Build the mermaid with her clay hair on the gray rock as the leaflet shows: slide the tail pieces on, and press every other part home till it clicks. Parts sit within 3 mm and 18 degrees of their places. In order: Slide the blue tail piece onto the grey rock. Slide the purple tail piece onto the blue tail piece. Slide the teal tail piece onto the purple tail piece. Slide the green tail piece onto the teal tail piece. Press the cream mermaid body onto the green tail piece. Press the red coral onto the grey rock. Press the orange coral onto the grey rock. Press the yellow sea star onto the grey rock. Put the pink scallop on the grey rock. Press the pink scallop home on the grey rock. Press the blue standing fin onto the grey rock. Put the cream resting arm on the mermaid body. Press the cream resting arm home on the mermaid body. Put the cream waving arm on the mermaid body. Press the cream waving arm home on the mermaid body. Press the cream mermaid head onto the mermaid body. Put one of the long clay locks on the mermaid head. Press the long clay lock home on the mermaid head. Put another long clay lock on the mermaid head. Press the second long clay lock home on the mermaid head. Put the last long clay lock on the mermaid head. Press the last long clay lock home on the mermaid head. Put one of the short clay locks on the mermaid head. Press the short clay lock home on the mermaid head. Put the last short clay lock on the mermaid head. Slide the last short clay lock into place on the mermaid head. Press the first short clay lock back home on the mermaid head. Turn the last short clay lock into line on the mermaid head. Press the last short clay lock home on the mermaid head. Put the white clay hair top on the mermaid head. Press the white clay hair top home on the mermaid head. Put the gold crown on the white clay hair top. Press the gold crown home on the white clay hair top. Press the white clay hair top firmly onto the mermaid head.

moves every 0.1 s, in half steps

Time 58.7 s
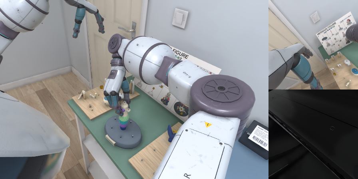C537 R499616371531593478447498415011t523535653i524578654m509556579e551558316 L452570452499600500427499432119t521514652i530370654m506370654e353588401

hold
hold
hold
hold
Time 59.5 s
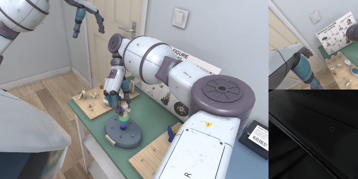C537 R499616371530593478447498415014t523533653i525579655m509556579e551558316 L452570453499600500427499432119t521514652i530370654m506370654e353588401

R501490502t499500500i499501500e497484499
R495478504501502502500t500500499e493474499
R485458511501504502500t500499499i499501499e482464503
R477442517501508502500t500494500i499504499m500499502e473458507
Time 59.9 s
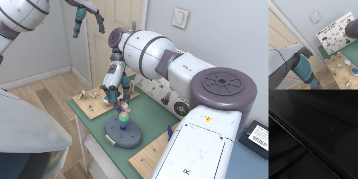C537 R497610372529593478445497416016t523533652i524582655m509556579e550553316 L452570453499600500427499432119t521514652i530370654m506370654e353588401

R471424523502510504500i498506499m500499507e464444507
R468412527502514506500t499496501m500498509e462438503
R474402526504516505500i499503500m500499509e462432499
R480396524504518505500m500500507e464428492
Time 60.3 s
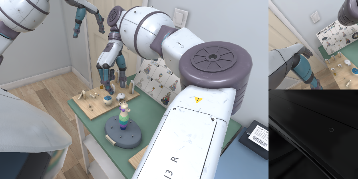C537 R491591378524594477437497423023t522527653i522588654m509554589e542541317 L452570453499600500427499432119t521514652i530370654m506370654e354588401

R491392519505520507500m500501505e472430486
R499392513506520508500e482432477
R516396502506522508500e500438470
R533400490505524507500e523454462
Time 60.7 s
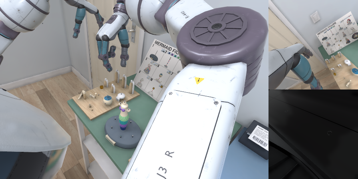C537 R491569380516596478426496433024t522528653i522588654m509555592e538526312 L452570453499600500427499432119t521514652i530370654m506370654e353588401

R558422473506524508500e568490451
R577452456506524508500e604528444
R591490443506524508500e628558434
R593516438508526508500e627556421
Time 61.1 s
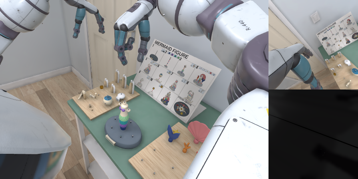C537 R506561371507598481416495447024t522528653i522588654m509555592e556529300 L452570453499600500427499432119t521514652i530370654m506370654e353588401

R589536438507526506500e615542407
R582544438507526506500e601534402
R578554443507524506500e591538402
R579558446508524508500e582538402
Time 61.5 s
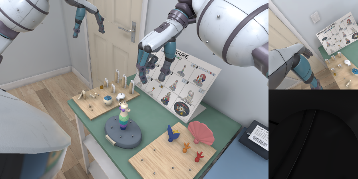C537 R523571358501599486407495463024t522528653i522588654m509555592e578537280 L452570452500600500427500432119t521514652i530370654m506370654e353588401

R580562448507524506500e573540401
R579564451507524506500e566544400
R578566453509522505500e557548406
R577566456508520503500e548546410
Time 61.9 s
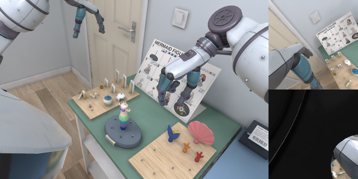C537 R539584348495600492403494478024t522528653i522588654m509555592e592546259 L452570453499600500427500432119t521514652i530370654m506370654e353588401

R578568458507518501500e541544413
R575570461505518502500e534544418
R576572465505516502500e528544425
R575574468505514502500e524544433
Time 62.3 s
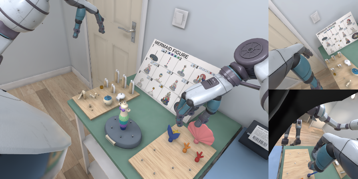C537 R555599341493600497401493490024t522528653i522588654m509555592e599556242 L452570452499600500427499432119t521514652i530370654m506370654e353588401

R573574473504510500500e517542445
R571580478502506499500e513544460
R567584484e509542476
R561588491e506538484
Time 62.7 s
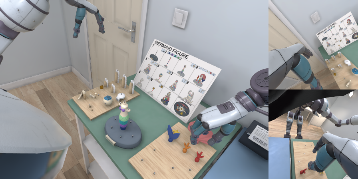C537 R570616336492600499400492494024t522528653i522588654m509555592e602565233 L452570452499600500427499432119t521514652i530370654m506370654e353588401

R546592502e504538498
R531588511e501536508
R513576516e500534515
R501560517e499526518
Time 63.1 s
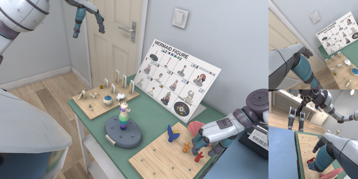C537 R575633338492600499400492494024t522528653i522588654m509555592e603573235 L452570453499600500427499432119t521514652i530370654m506370654e353588401

R495538513
R495522509502500499500
R497508503
hold
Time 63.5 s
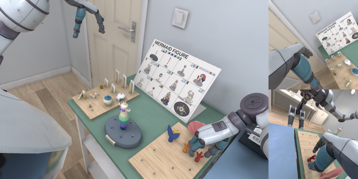C537 R574638340493600499400493494024t522528653i522588654m509555592e603575237 L452570453499600500427499432119t521514652i530370654m506370654e354588401

R500500500
hold
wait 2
R500506500t499504500i500498501
R501514502t500504499i500498500
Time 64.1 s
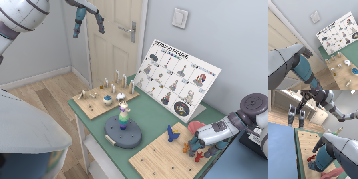C537 R574638340493600499400493494022t521529653i522588655m509555592e603576237 L452570453499600500427499432119t521514652i530370654m506370654e354588401

R501518502t501515497i502487497m500500498
R500516500t500501500i500498500m499500501
R500510500t500506499i501493499m500500499
R500504500t499494502i499505502m500500502
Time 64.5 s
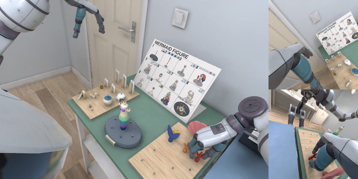C537 R574641340493600499400493494011t522536652i523581654m509555592e603577237 L452570453499600500427499432119t521514652i530370654m506370654e354588401

Rm500500501
hold
Rt500502500i500498500
Rt500506500i501494500
Rt500507500
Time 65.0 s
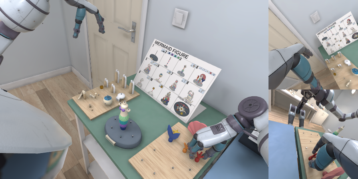C537 R574641340493600499400493494014t521534653i523582655m509555593e603578237 L452570453499600500427499432119t521514652i530370654m506370654e354588401

Rt500506500i501494500
Rt500505500i500494500
Rt500505500i500494500
Rt500505500i501494500
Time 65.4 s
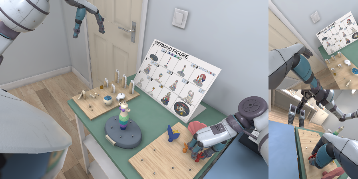C537 R574641340493600499400493494003t521541654i524575655m509555593e603577237 L452570453499600500427499432119t521514652i530370654m506370654e354588401

Rt500505500i501494500
Rt500505500i501494500
Rt500502499i500498499
Rt501514495i502487495m500500498
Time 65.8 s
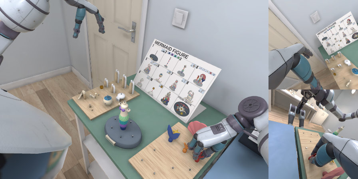C537 R574641340493600499400493494000t521544654i524570656m509555593e603577237 L452570453499600500427499432119t521514652i530370654m506370654e354588401

Rt503526489i505475488m500499496
R500498500t504534485i506467484
R500488500m500500496
R495476498m500500496e500482500
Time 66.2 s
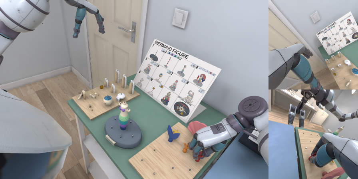C537 R574640340493600499400493494000t521547652i525569655m509554589e603577237 L452570453499600500427499432119t521514652i530370654m506370654e354588401

R477468497i506468484m500500496
R454464498500498500500t505531486m500500496
R434456509500496500500
R424450522500494500500m500500496e493472534
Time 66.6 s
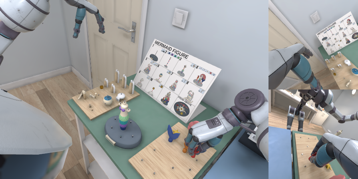C537 R566633340493600499401493493000t521548652i525569655m509554584e602573237 L452570452499600500427499432119t521514652i530370654m506370654e354588401

R421452539500494500500e488470553
R423454553500494500500m500500496e484474564
R422460562499492503500e479482577
R424464567501492502500m500501498e474482585
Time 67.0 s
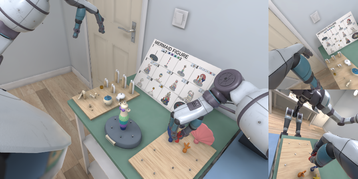C537 R550623350493600498401493488000t521548652i525569655m509554580e599567250 L452570453499600500427499432119t521514652i530370654m506370654e353588401

R425472569500492500500e469482585
R426476571500492500500e466490587
R424482572500492500500e460490589
R424490572502492499500e457496588
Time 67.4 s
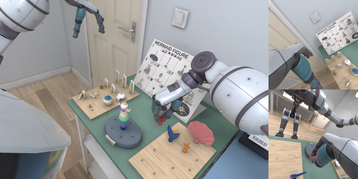C537 R534618365493600497402493482000t521548652i525569655m509555579e592565269 L452570452499600500427499432119t521514652i530370654m506370654e353588401

R424494572502492499500e453498588
R421502569502492499500e449502585
R420510567503492501500e446500582
R418520563503492501500e444508578
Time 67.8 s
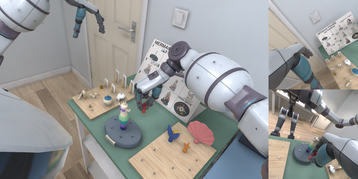C537 R518618380494600497403493476000t521548652i525569655m509555579e581564287 L452570453499600500427499432119t521514652i530370654m506370654e354588401

R416534553500492500500e446518571
R416540543502494499500e451522563
R420546521502494499500e466522538
R425546498e480520524
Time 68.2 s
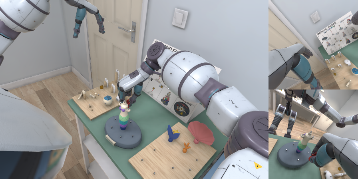C537 R501626389494600497405493471000t521548652i525569655m509555579e571568301 L452570453499600500427499432119t521514652i530370654m506370654e354588401

R440538476503496501500e495516509
R456524469t506531486m500501500e508508492
R474512474
R485506485500500500500
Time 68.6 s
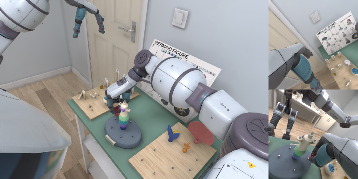C537 R491631384494600498405494469000t521548652i525569655m509556579e571570301 L452570452499600500427499432119t521514652i530370654m506370654e353588401

R492502492
hold
hold
hold
hold
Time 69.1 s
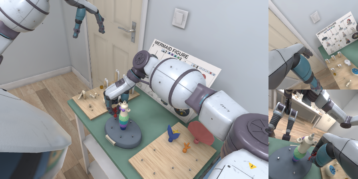C537 R490632383494600497405494469000t521548652i525569655m509556579e571571301 L452570453499600500427499432119t521514652i530370654m506370654e353588401

R502502499500504504500
R504506498497510508500
R506508499497514512500
R507508501497516512500
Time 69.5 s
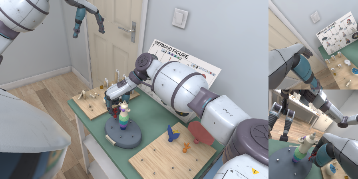C537 R490633383489599496404489475000t521548652i525569655m509556579e573574299 L452570453499600500427499432119t521514652i530370654m506370654e353588401

R506508499498512510500
R502510499
R500512500501502502500
R498510501e503500497
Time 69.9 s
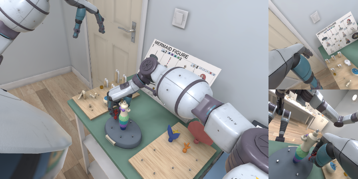C537 R490634383485599496403484480000t521548652i525569655m509556579e575577297 L452570453499600500427499432119t521514652i530370654m506370654e353588401

R500510500t507531486e500498500
R500510500
R500512500
R500512500
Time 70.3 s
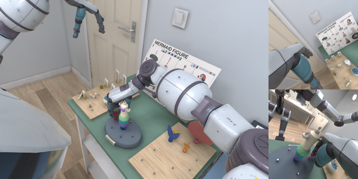C537 R490637383485599496403484481000t521548652i525569655m509556579e575578297 L452570453499600500427499432119t521514652i530370654m506370654e353588401

R500512500
R500516500
R502518499
R500524500
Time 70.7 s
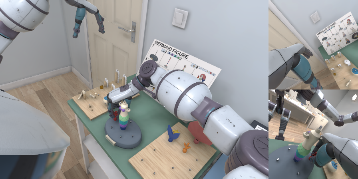C537 R490637383484599497403484480000t521548652i524569655m509556579e575579297 L452570452499600500427499432119t521514652i530370654m506370654e353588401

R500526500
R500500500t504531486
hold
hold
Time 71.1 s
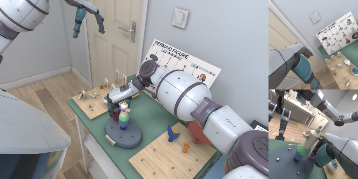C537 R490637383484599496403484480000t521548652i525569655m509556579e575579297 L452570453499600500427499432119t521514652i530370654m506370654e353588401

hold
hold
hold
Rt503521492i504478491
R500500500t501505498i501495498
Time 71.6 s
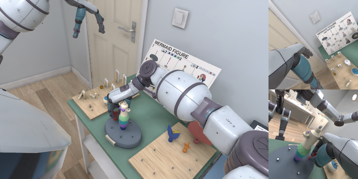C537 R490637383484599496403484481000t521548652i524569655m509556579e575579297 L452570453499600500427499432119t521514652i530370654m506370654e353588401

Rt500499500i500501500
R500498500
R500488500t500499500
R500474500i500500499e500482500
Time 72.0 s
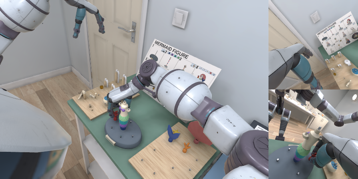C537 R490636383485599496403484480000t520544653i524572655m509556579e575579297 L452570453499600500427499432119t521514652i530370654m506370654e353588401

R503454503t500498499i499503499e497470503
R504434505t501493500i499506499m500498504e499462498
R507412506501504502500t501490500i499509499m500499504e503454492
R509398505503510501500t501488500i499511500m500499509e507446486
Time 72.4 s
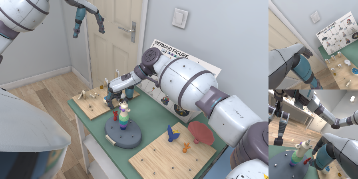C537 R491621384484599497403484482012t521536653i523581654m509555582e575571296 L452570453499600500427499432119t521514652i530370654m506370654e353588401

R512392502507520501500t500493500i499507500m500500505e521444467
R513392499512530502500t500497500e531438450
R517392495513538501500i500499500m500500503e537432434
R518390492515542500500e534422427
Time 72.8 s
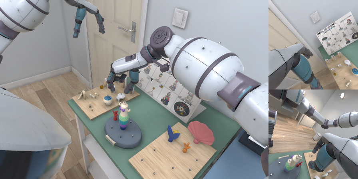C537 R495598384485599509401485503019t521531653i523585654m509554588e581558287 L452570453499600500427499432119t521514652i530370654m506370654e353588401

R521392489517546499500e533420416
R522394486519550498500m500500503e528412408
R527394482520552496500e517392397
R531398476521554493500m500500503
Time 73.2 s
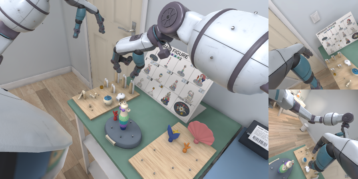C537 R500577382495597525408485536019t521531653i523585654m509554591e585538268 L452570453499600500427499432119t521514652i530370654m506370654e353588401

R539402470520556491500e502400388
R548412464519558489500e502426394
R562434458519560488500e506450397
R573460451517562484500e510470406
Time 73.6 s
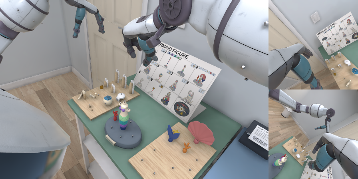C537 R512560375515592535430485569019t521531653i523585654m509554593e585521246 L452570453500600500427499432119t521514652i530370654m506370654e353588401

R580498448516562482500e516498426
R579528451513562479500e523522453
R575558457510562478500e527548491
R568574466508562477500e519544518
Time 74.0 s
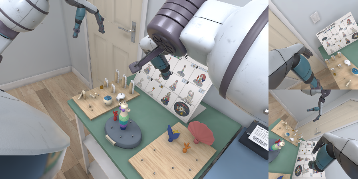C537 R529567364542586530464485592018t521531653i523585654m509554593e590525236 L452570452499600500427499432119t521514652i530370654m506370654e353588401

R561586474506560478500
R555590476503558477500
R551592478500554476500e483494562
R548596479497552477500e480496574
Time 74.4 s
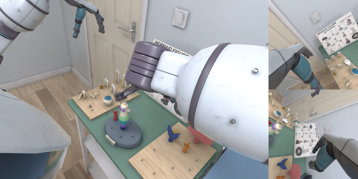C537 R541584358562577511500485599018t521531653i523585654m509554593e590528244 L452570452499600500427499432119t521514652i530370654m506370654e353588401

R548600484496548480500e478506581
R548604486494546481500e482520584
R547604488495542483500e486532580
R545606487494536485500e490540572
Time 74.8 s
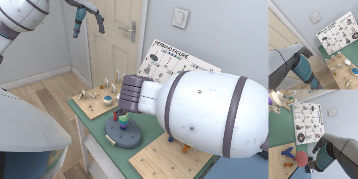C537 R552605354570570489529486595018t521531653i523585654m509554593e587532259 L452570453499600500427499432119t521514652i530370654m506370654e353588401

R543604488495524489500e500550550
R542604486495514493500e510558528
R539604485e517558510
R534596488e515552504
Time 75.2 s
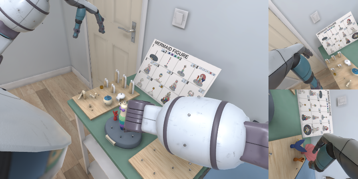C537 R560626351571567481537487592018t521531653i523585654m509554593e589543265 L452570453499600500427499432119t521514652i530370654m506370654e353588401

R526580489e513546501
R518562490e511536500
R510540493
R505522496
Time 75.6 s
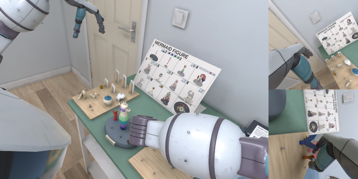C537 R563637350572567481537487592018t521531653i523585654m509554593e591551265 L452570453499600500427499432119t521514652i530370654m506370654e353588401

R502510499
R502506499
R500502500
hold
hold
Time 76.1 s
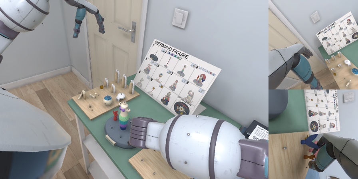C537 R563638349572567481537487592018t521531653i523585654m509554593e591552265 L452570453499600500427499432119t521514652i530370654m506370654e353588401

R504486498
R508470499
R512452502e501468478
R516438506e498458475
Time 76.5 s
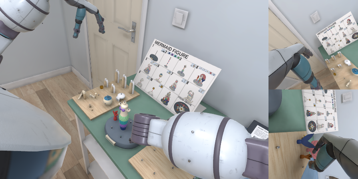C537 R565633349572567481536488592018t521531653i523585654m509554593e592549262 L452570453499600500427499432119t521514652i530370654m506370654e353588401

R518416512e495448469
R517402514501500502500e497446462
R509390516506500513500e503452446
R497396512508498525500e508466438
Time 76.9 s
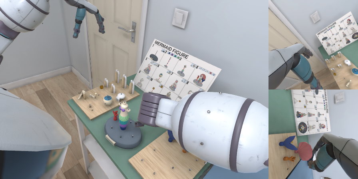C537 R568613353569570482537487592018t521531653i523585654m509554593e591538255 L452570453499600500427499432119t521514652i530370654m506370654e353588401

R478444501512496534500e516496441
R463502490513496536500e520524456
R468558486513498536500e529552461
R484590489512498534500e532572462
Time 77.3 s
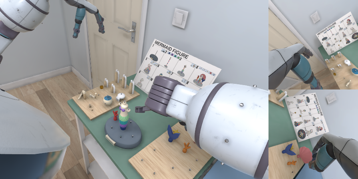C537 R561611352551586490538488592018t521531653i523585654m509554593e595541244 L452570452499600500427499432119t521514652i530370654m506370654e353588401

R501604491508498525500e529576470
R510602493506498513500e523572482
R515586494e514558492
R517566493e509540492
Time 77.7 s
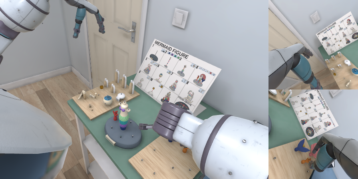C537 R562631350541591494538489592018t521531653i523585654m509554593e600555240 L452570452499600500427499432119t521514652i530370654m506370654e353588401

R515542494500500500500
R508524494
R505510496
hold
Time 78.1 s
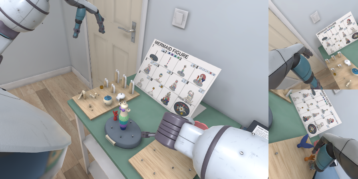C537 R564637349541591494538489592018t521531653i523585654m509554593e600559239 L452570453499600500427499432119t521514652i530370654m506370654e353588401

hold
hold
hold
R500504500
R499510498
